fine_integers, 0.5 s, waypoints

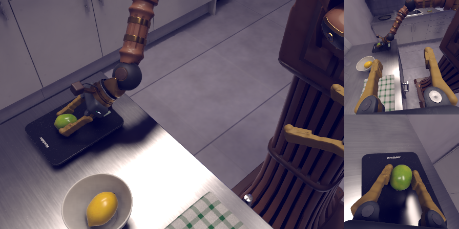R 679 -401 43, 78 -33 -54, -39 -92 0, 42. L 439 98 328, -7 -95 -32, -99 3 13, 100. Camera 856 233 764, -42 -50 -76, -75 66 -1
67869,-40090,4274,25452,-5242,13958,4246,43917,9821,32762,14640,-13684,9033,10000

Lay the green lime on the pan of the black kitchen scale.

67831,-40138,4208,25546,-5286,13894,7051,43929,9813,32750,14655,-13682,9046,10000
